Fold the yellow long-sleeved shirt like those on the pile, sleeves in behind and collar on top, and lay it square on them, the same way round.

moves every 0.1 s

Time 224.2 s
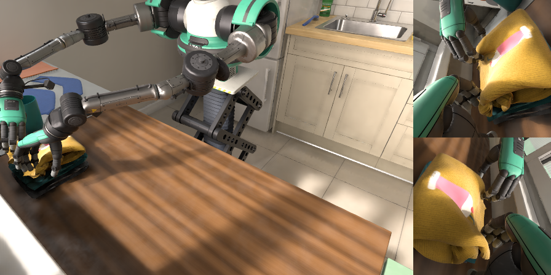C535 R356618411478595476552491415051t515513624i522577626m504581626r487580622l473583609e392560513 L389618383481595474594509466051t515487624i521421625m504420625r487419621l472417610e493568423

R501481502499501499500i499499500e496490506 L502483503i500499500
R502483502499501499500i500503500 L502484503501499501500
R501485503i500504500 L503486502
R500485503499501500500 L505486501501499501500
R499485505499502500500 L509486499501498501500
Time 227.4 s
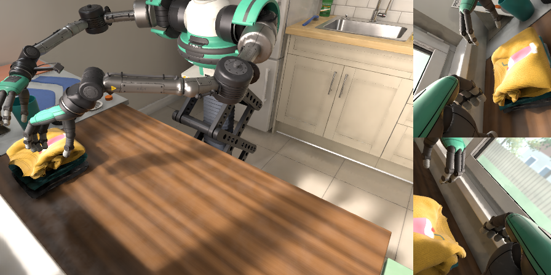C535 R356603420492588454508454411081t515499625i521595626m504595626r487596622l473596606e384557540 L402601382479594474596514474052t515487624i521420625m504420625r487419621l472417610e514567410

R502506500496503498500t500493500i500506500m500507500r500507500l499505498
R502508500498502499500
R502512499t500497500
R503515498
R503518498
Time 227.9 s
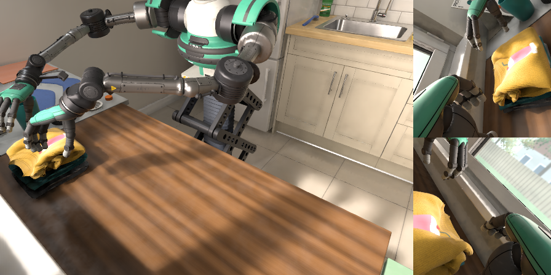C535 R357609419492587452504452412092t515493625i521600626m504600626r487601622l472600605e384561541 L402601382479594474596514474052t515487624i521420625m504420625r487419621l472417610e514567410

R503518497
R504515497
R505510497
R505505497
R505501496e500497497
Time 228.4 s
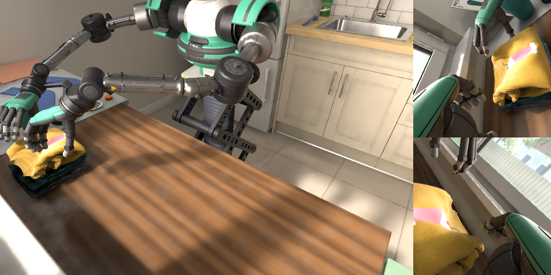C535 R359615417492587452504452412092t515493625i521600626m504600626r487601622l472600605e385565539 L402601382479594474596514474052t515487624i521420625m504420625r487419621l472417610e514567410

R506499495e500496496
R507499495e500497496
R507500495e500498496
R507500494e500498495
R507499493e500497495
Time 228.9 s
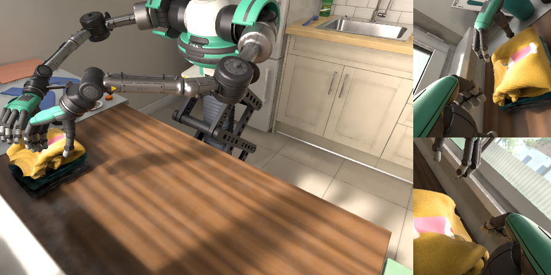C535 R362615414492587452504452412092t515493625i521600626m504600626r487601622l472600605e385563537 L402602382479594474596514474052t515487624i521420625m504420625r487419621l472417610e514567410

R508499493e500496494
R508500493e500496494
R508499493e500496494
R505500496e500498496
R502499498499500500500e500499499
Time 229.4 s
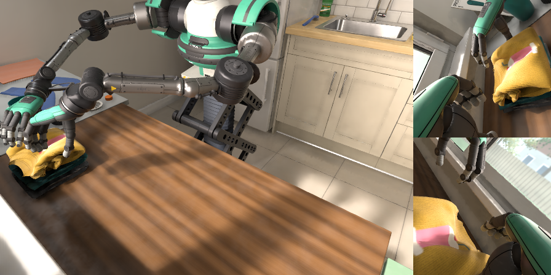C535 R366615411492587452504452412092t515493625i521600626m504600626r487601622l472600605e385561534 L402602382479594474596514474052t515487624i521420625m504420625r487419621l472417610e514568410

hold
hold
hold
R496500505
R491499509
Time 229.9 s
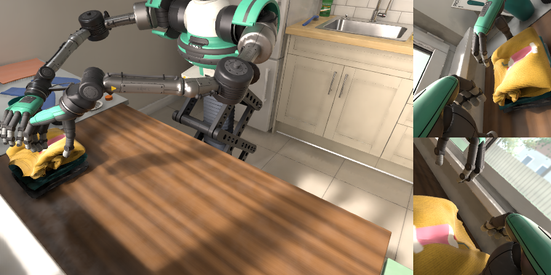C535 R365615412492587451504451413092t515493625i521600626m504600626r487601622l472600605e385562534 L402601382479594474596514474052t515487624i521420625m504420625r487419621l472417610e514568410

R489499510
R490498510
R492498509
R493497508
R495495507
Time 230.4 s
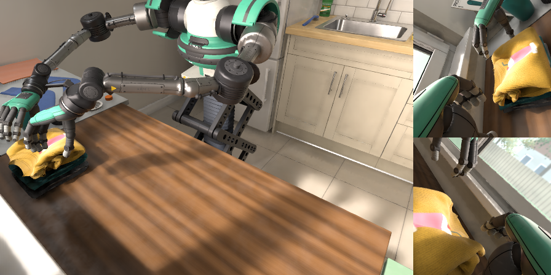C535 R360614417492587451504451413092t515493625i521600626m504600626r487601622l472600605e385564539 L402601382479594474596514474052t515487624i521420625m504420625r487419621l472417610e514568410

R496490507
R496486506
R496483506i500501500m500501500r500499500
R496482505501499500500t500504501i499498500m500499500
R497482503502499501500t500501500i500499500e499484502
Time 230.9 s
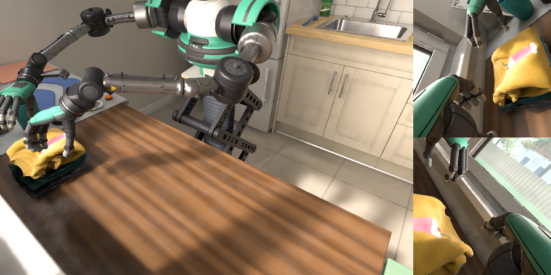C535 R357606420492587452505452412089t515495625i521599626m504600626r487600622l472600605e384560542 L402601382479594474596514474052t515487624i521420625m504420625r487419621l472417610e514568410

R498483501504498502500t500503501i500499500m501500500
R498484501507496503500t500499499m500499499r500499500l500499501
R499487501509495504500t500502500i500499500r500498500
R498487500510495505500t500509501i500496501m500498500r500497500l501498501
R499488499512494506500t500501499i500498499m500497500
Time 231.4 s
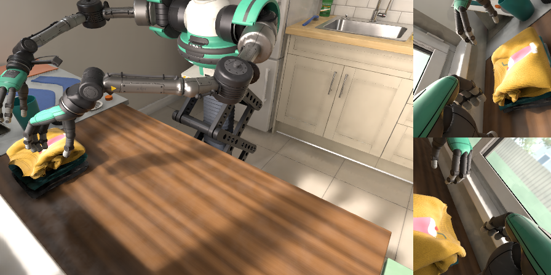C535 R356599421489593464515466407082t515501626i521596626m504598625r487598622l472598606e384551539 L402602382479594474596514474052t515487624i521420625m504420625r487419621l472417610e514567410

R500489499512494507500t500504500i500498500
R500492500507496505500t500496499i500502499l500499500
Ri500501500
hold
Rt500499500i500499500
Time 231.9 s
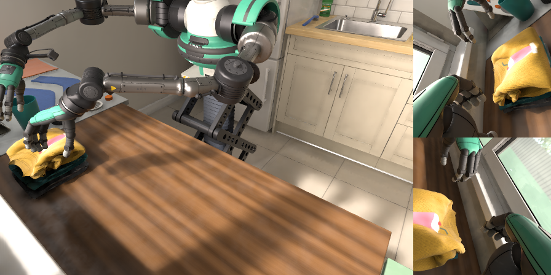C535 R356596421485595472522476405084t515498625i521596626m504596625r487597622l472597606e385547535 L402601382479594474596514474052t515487624i521420625m504420625r487419621l472417610e514567410

Li500499500
Lt516492501i501490500m500496501r500499500
Lt541472494i502471495m500480502r499488501l499496499
Lt552450478i504453483m500458497r498473499l496487496
R500500500 Lt535436461i505452475m500441482r497455489l491472486
